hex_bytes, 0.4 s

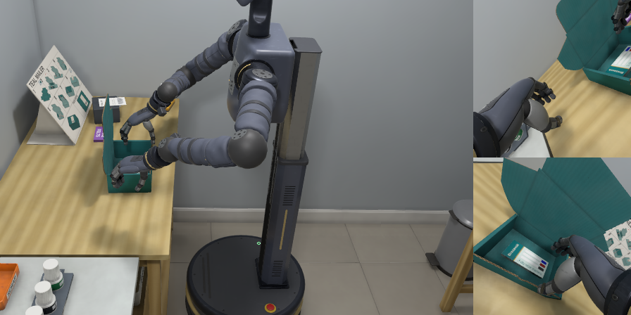R -295 953 1546, 0 100 0, -99 0 -12, 82, tips 15 -2 124, 21 95 125, 4 96 125, -12 96 122, -28 96 107. L -270 917 1229, -20 98 6, 95 21 -25, 39, tips 15 -20 125, 21 -74 125, 5 -74 125, -13 -75 122, -28 -76 109. Base. Camera 1880, 4 54 84, 100 -7 0

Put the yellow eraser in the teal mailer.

3857078207FF7FA8AC25080080080080080080080080080080080080080080080080080080080080080096E800800800800800800800800800800800800800800800800800800
